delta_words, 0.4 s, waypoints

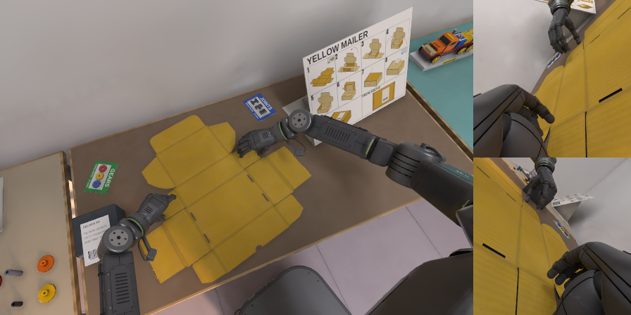R 24 768 414, -35 94 2, -91 -34 -22, 53, tips 13 5 105, 18 70 106, 3 71 105, -10 71 102, -23 72 92. L -225 768 238, 9 93 35, -50 34 -79, 35, tips 12 -6 104, 13 -70 106, 5 -36 63, -8 -33 56, -18 -32 50. Base. Camera 793, -2 89 46, 100 3 0

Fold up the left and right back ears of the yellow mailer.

R left 4 up 11 near 3 tipleft 2 close 12t501505500i500501500m500500500r500500500l500501500 L right 9 up 4 away 7 tipaway 1 cw 1 close 11t502494500i500500500m500500500r500500500l501500500 B500500500
